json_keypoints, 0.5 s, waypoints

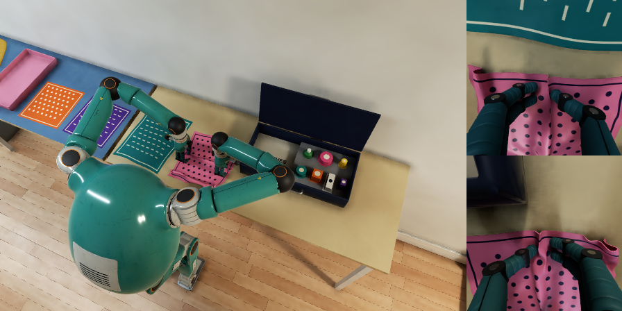R 377 -219 17, -1 0 -100, -100 2 1, 19, tips 0 -19 145, 12 16 146, -12 17 146. L 382 -29 17, -1 0 -100, 100 -3 -1, 19, tips 0 18 145, 12 -18 146, -12 -18 146. Base. Camera -221 -570 1329, 45 22 -87, 38 -93 -4
{"right": {"points": [378.0, -219.0, 136.8, 396.2, -219.5, 16.6, 357.2, -218.7, 17.0], "thumb": [0.0, -19.4, 145.3], "index": [11.5, 16.3, 146.2], "middle": [-11.5, 17.0, 146.3]}, "left": {"points": [383.2, -28.1, 136.8, 401.7, -29.2, 16.6, 362.3, -28.2, 17.0], "thumb": [0.0, 18.2, 145.0], "index": [11.5, -18.3, 146.1], "middle": [-11.5, -18.3, 146.2]}, "base": [0.0, 0.0, 0.000]}

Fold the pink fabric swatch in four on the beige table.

{"right": {"points": [378.2, -219.5, 134.7, 389.0, -220.0, 14.6, 364.2, -219.4, 14.9], "thumb": [0.0, -11.6, 145.3], "index": [11.5, 9.1, 146.1], "middle": [-11.5, 9.8, 146.2]}, "left": {"points": [383.6, -27.9, 134.3, 394.9, -28.6, 14.1, 368.2, -27.9, 14.5], "thumb": [0.0, 11.6, 145.3], "index": [11.5, -10.5, 146.8], "middle": [-11.5, -10.6, 147.0]}, "base": [-0.1, -0.1, 0.000]}
